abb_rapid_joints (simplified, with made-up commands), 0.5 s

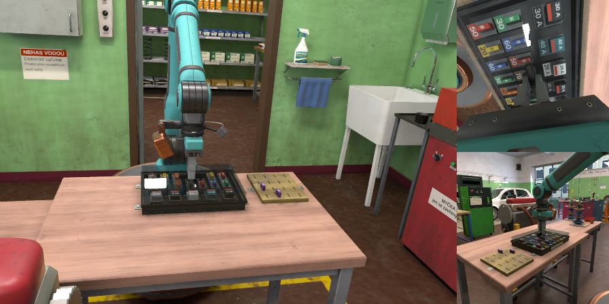R joints 27 -1 123 0 58 90, 526 -236 69, 0 0 -100, 89 -45 0, 12. Camera 1367 -803 532, -72 60 -36, 62 78 7
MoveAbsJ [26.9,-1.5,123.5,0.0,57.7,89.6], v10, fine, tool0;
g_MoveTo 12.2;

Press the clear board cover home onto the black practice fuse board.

MoveAbsJ [26.8,0.0,125.0,0.1,54.7,89.7], v20, fine, tool0;
g_MoveTo 0.0;
